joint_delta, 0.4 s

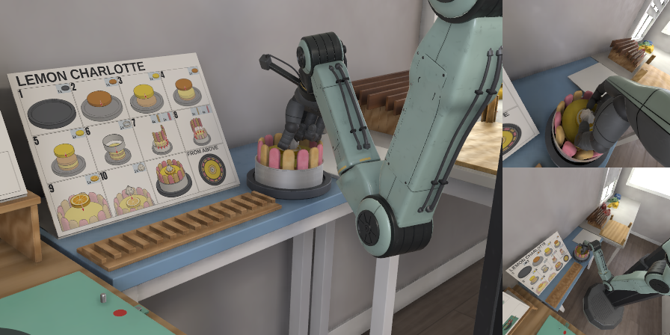R joints 80 13 127 -14 -104 46, 150 -512 84, 28 -14 -95, -60 -79 -6, 17, tips 22 30 129, 23 82 130, 8 52 87, -13 49 78. Torso joints 563. Base. Camera 589 749 486, -26 -91 -32, -96 27 2

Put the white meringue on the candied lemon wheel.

R499505507497493497501t500500500i500500500m500500502r500500501 B500500500
